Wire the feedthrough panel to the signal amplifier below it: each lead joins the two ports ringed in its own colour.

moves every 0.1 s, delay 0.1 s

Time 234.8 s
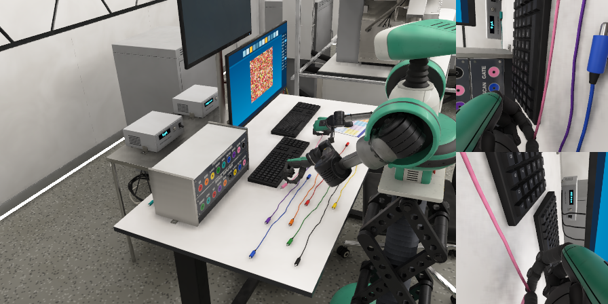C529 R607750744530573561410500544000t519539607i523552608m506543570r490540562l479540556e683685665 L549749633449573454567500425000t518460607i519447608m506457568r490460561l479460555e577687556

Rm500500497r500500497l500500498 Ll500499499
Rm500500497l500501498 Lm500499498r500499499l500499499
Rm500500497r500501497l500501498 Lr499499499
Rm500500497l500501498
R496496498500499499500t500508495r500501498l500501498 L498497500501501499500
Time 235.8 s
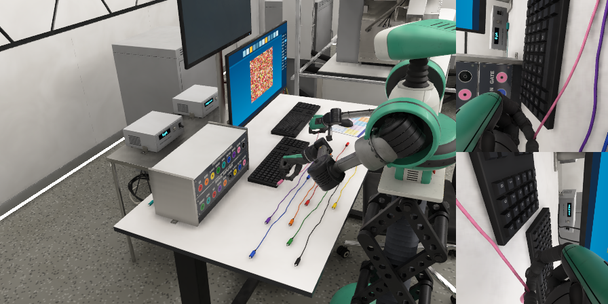C529 R599744739527571565407503536000t519540607i523551608m506545563r490542556l478542551e682684667 L544744634448578465558502419000t518460607i519447608m506456565r490459558l478459553e570687549

R466484465504484494500 L486488496506514496500i501506497r500499499
R468488464504484494500r500501500 L485489495505513496500t501493497i501507497m500500499l500500499
R470492464504483494500 L485490494505513497500t501495497i501505497e480490472
R472494464504483495500 L485492493505514497500
R474495464504483495500 L486493492505514498500i501505497m500500501l501500500
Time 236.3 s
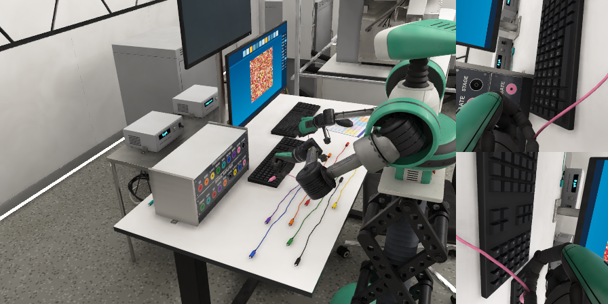C529 R581737721514563576401512508000t519540607i524551608m506545563r490543556l478542551e679683668 L537738632447584486537508407000t517460607i519447609m506456564r490458558l478459552e558684534

R475497465505483495500 L486495491504514499500
R476498465505483495500 L485496491504515500500
R477499466505483496500 L486497490503515500500
R478499467505483496500 L486498489503514501500t500494497i501506497
R478500466506483497500 L486499489504514502500i501505497m500500499
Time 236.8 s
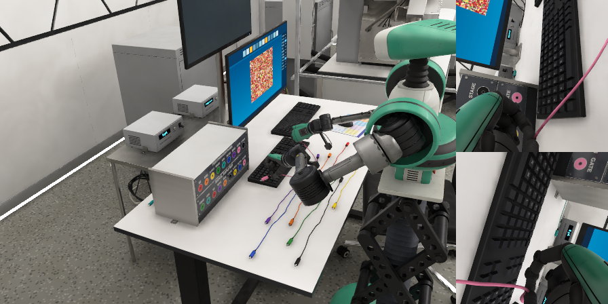C529 R567735703495556583404521480000t519540607i524551608m506545563r490543556l478542551e675684669 L529736628447585506512514402000t518460607i519447609m507456565r490458558l479459552e551679520

R477500466506483497500 L487501488504514503500
R477501466506483497500 L487501488503514504500
R477501466506482498500 L485501489504514505500
R477502466506482498500 L484502490504513506500m500500501
R476502466506483498500 L485503491505512507500i501506497
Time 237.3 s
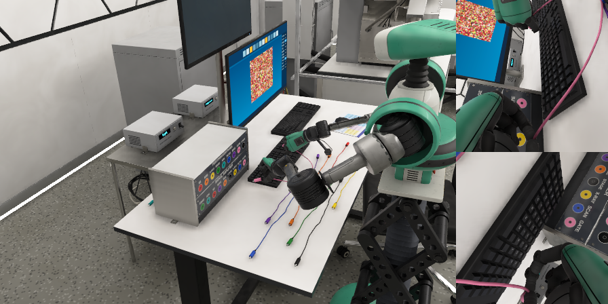C529 R554736685471547583416530454000t519540607i524551608m506545563r490543556l478542551e669687668 L522736623445580525485521403000t517460607i519447609m507456564r490458558l479459552e548674509

R474502466506483498500 L485503493505512508500i501505497
R471503466506483499500 L483504493505512508500i501506497
R469503466506483500500 L482504495506511508500i501505497
R467505467506483500500 L482505496507510508500
R465506470505484500500 L482506498507510509500
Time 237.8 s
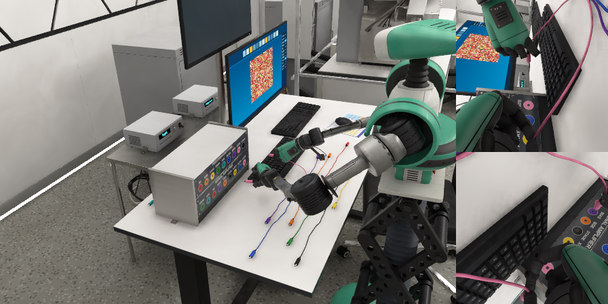C529 R538737667447538576434538435000t519540607i524551608m506545563r490543556l478542551e659690666 L513737621442568544463526411000t517460607i519447609m507456565r490458558l479459552e549675504

R466506477504487500500 L481506500507508508500
R469507485503490500500 L481507503506506506500
R474507493502493500500 L483506504504504504500
R480506499 L486504505
R488504502 L492503504
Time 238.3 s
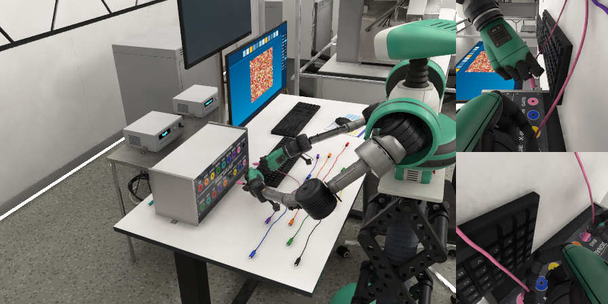C529 R521740658434533567447543427000t519540607i524551608m506545563r490543556l478542551e645691663 L503740623441556558449530419000t517460607i519447609m507456565r490458558l479459552e554683508

R495502501
L499499500
hold
hold
hold
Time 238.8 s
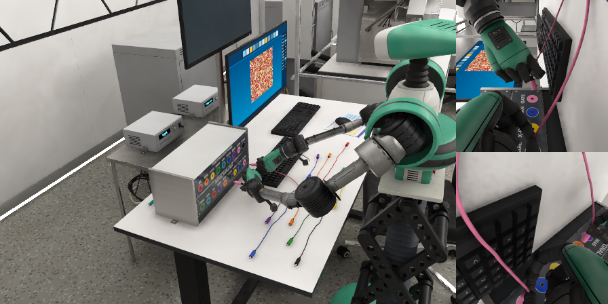C529 R519741659434533567447542427000t519540607i524551608m506545563r490543556l478542551e641691662 L502741623441556558450530419000t517460607i519447609m507456565r490458558l479459552e554683511

R497498501
R494497502
R492497501
R493497501
R492496501
